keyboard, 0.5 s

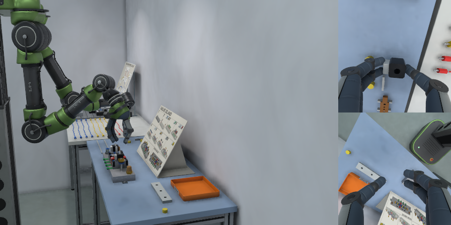R -200 412 1427, 0 100 0, -88 0 47, 35, tips 0 -26 146, 12 26 146, -12 26 147. L -275 604 2230, 0 100 0, -32 0 95, 35, tips 0 26 145, 12 -27 146, -12 -27 147. Base. Camera 1453, 0 21 98, 100 0 0

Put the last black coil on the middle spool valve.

L> d2 r85 s101 e20 x15
